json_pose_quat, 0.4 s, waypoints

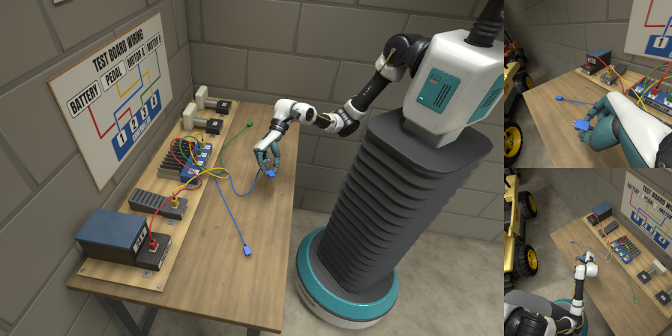R 492 -187 129, 11 63 -77, 98 -18 -1, 6, tips 16 32 124, 16 61 126, 6 45 62, -10 43 56, -22 42 51. Base. Camera 920 361 782, -40 -61 -68, -87 50 6
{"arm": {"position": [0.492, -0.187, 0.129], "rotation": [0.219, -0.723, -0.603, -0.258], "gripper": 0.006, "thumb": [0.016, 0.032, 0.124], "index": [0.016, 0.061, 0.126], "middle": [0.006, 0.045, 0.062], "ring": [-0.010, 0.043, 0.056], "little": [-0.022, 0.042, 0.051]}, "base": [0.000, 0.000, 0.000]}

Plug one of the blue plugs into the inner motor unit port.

{"arm": {"position": [0.493, -0.257, 0.123], "rotation": [0.134, -0.638, -0.733, -0.194], "gripper": 0.000, "thumb": [0.017, 0.047, 0.119], "index": [0.018, 0.045, 0.120], "ring": [-0.010, 0.044, 0.056]}}
